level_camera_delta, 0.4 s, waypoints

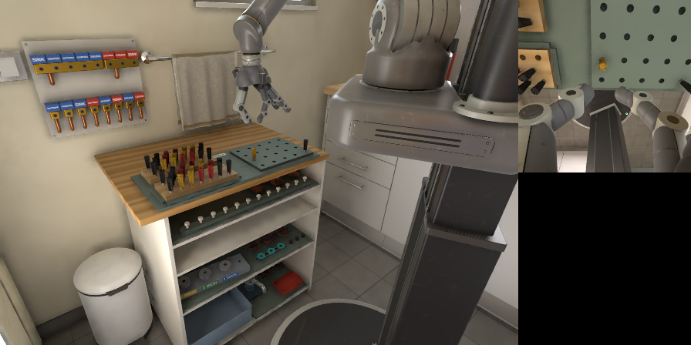R -15 305 1018, 4 100 0, 80 -3 59, 26, tips 0 -26 176, 30 124 157, 0 23 178, -30 125 157. Base. Camera 485, 0 45 89, 100 -1 0

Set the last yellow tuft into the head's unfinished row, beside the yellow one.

R500517499502552499499t500499500i500500500m500499500r500500499 B500500500
